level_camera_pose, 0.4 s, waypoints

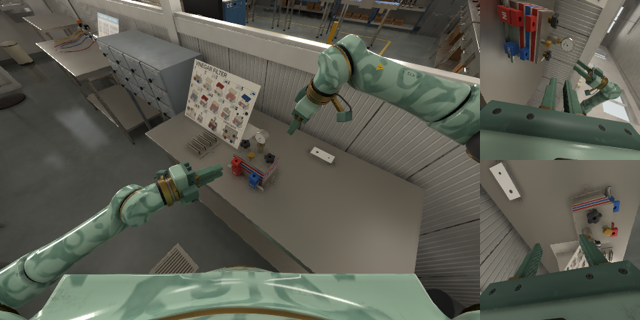R 187 336 410, -9 96 26, -69 13 -71, 68. L -64 381 257, 81 18 56, 9 -98 18, 13. Base. Head 0 52. Camera 593, 0 79 61, 100 0 0
R547584353491596526431513429068 L484595314581518556509402518013 B500500500 E500500

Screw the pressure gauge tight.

R548585352491595529431515429068
